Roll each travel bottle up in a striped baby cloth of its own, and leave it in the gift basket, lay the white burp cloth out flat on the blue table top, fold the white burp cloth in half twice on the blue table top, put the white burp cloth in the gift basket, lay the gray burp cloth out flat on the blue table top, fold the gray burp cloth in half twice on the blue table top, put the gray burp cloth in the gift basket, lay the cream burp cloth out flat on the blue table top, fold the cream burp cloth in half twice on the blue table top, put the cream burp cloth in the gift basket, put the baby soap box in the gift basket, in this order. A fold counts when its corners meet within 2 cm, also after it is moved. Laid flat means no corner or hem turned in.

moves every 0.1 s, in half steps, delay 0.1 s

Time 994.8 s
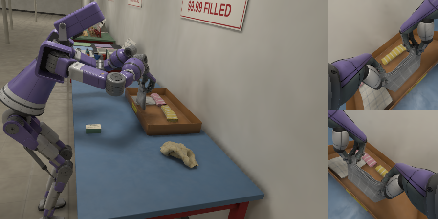C521 R487624643482598504582513556002t516537624i521555625m504553625r487548621e454593557 L476624675489598485401487489001t516460623i522444625m504443625r487449622e398613705

R514544503499500504500 L513544505499500504500
R515542506499500504500 L514542507500500504500
R521538508497500503500 L521538508500500504500
R528534510i499494498 L526534510
R533532510499500502500i499495499 L532530512499500502500
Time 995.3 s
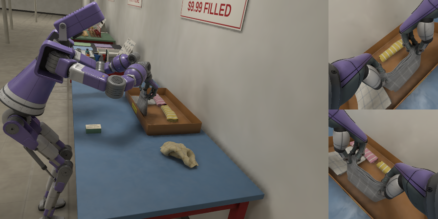C521 R492635645479598502581516556002t516537624i521555625m504553625r487548621e454597561 L480635677485598485402483489001t516460623i522444625m504443625r487449622e399615703

R534528512499500502500 L535528515
R534528512t500511497i500494498e502498529 L533528514
R532530512t501512496i500493497m500496498 L532530512
R531532509t501514495i500492497m500495498 L530532511
R526536510t501516495i499491497 L527534512
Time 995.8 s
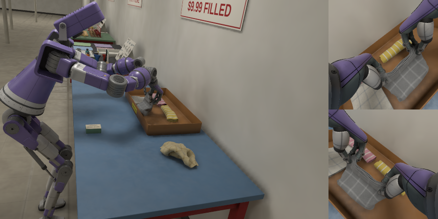C521 R501643648478597502581517556002t516537624i521555626m504553625r487548621e454598568 L489643680484597484402482489001t516460623i522444625m504443625r487449622e402613699

R526536510t501517494i499490496m500494498 L526536512
R526536510t501518493 L524536511
R525536507t501519493i500489496m501493497 L524538509
R525538507 L524538509
R521534508 L521534508
